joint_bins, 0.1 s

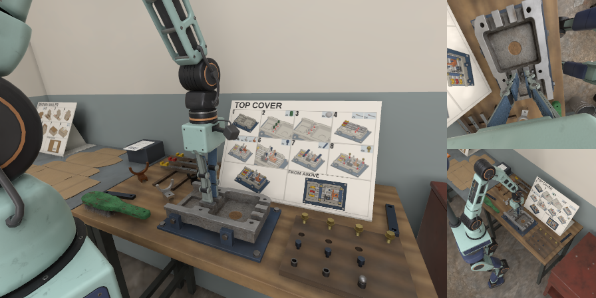R joints -16 24 -7 129 6 28 -101, 390 62 66, -1 0 -100, -96 -27 1, 17. Torso joints 383. Base. Camera 53 -311 360, 68 64 -34, 67 -74 -6

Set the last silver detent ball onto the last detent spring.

128 128 128 128 128 128 128 48 128 128 128 128
